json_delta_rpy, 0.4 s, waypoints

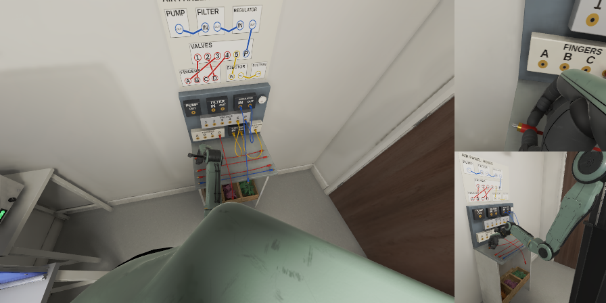R 456 -500 839, 42 17 -89, 37 -93 0, 0, tips 22 42 128, 25 66 131, 8 53 76, -13 50 69. Base. Head -65 52. Camera 61 -69 1625, 26 -56 -79, -91 -42 0

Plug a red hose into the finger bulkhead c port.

{"arm": {"position": {"x": -1.4, "y": 0.9, "z": 90.1}, "rotation": {"roll": 3.9, "pitch": -8.1, "yaw": 4.4}, "thumb": {"thumb_x": 1.5, "thumb_y": 9.5, "thumb_z": -4.5}, "index": {"index_x": 1.5, "index_y": -8.5, "index_z": -4.5}, "middle": {"middle_x": 0.0, "middle_y": -0.1, "middle_z": 0.0}, "ring": {"ring_x": 0.0, "ring_y": 0.5, "ring_z": -1.1}}, "head": {"pan": 0.1, "tilt": 0.0}}
